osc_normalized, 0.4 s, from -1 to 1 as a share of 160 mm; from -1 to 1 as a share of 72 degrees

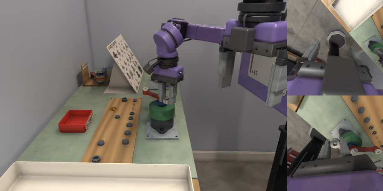R 442 -63 161, -1 -1 -100, 70 -71 0, 31. L 375 282 332, 0 1 -100, 38 -92 0, 94. Base. Camera 616 648 500, -11 -91 -41, -99 14 -3

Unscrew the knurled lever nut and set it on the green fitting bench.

[-0.006, 0.418, -0.559, 0.001, -0.004, -0.323, 0.55, 0.000, 0.000, 0.000, 0.000, 0.000, 0.000, -1.00, 0.000, 0.000, 0.000]
